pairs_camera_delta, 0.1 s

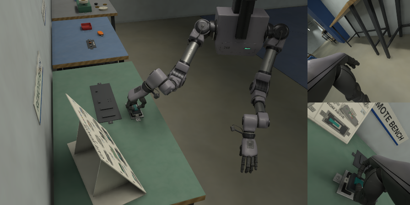R -96 35 1423, -7 72 69, -99 4 -13, 7, tips 14 30 107, 22 58 109, 5 45 63, -12 43 56, -28 40 51. L 470 316 1443, 0 82 57, 11 -56 82, 96, tips 15 12 123, 26 -105 124, 5 -106 125, -16 -106 122, -40 -102 103. Base. Camera 1673, 0 -82 -57

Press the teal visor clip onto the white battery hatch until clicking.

R: position x=+0 y=-2 z=-1 rotation rx=+0.1 ry=-0.1 rz=+0.1 grip=+3 thumb thumb_x=+0 thumb_y=-2 thumb_z=+0 index index_x=+0 index_y=+2 index_z=+0 middle middle_x=+0 middle_y=+0 middle_z=+0 ring ring_x=+0 ring_y=+0 ring_z=+0 little little_x=+0 little_y=+0 little_z=+0 | L: position x=+0 y=+0 z=+0 | base forward=+0 left=+0 turn_left=+0.0
